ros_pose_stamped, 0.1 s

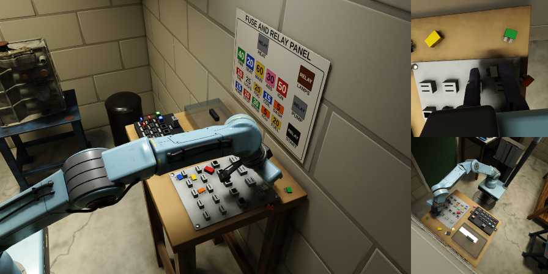R 808 -79 898, 46 7 -88, 14 -99 0, 27. Base. Camera 425 -567 1509, 31 71 -63, 92 -40 0
pose: {position: {x: 0.8078, y: -0.0793, z: 0.8982}, orientation: {x: -0.968, y: -0.070, z: -0.240, w: 0.019}}
gripper: {position: 0.0267}
base: {forward: 0.0000, left: 0.0000, turn_left: 0.000}

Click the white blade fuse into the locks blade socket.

pose: {position: {x: 0.8080, y: -0.0804, z: 0.8945}, orientation: {x: -0.968, y: -0.065, z: -0.240, w: 0.017}}
base: {forward: 0.0002, left: 0.0000, turn_left: 0.000}
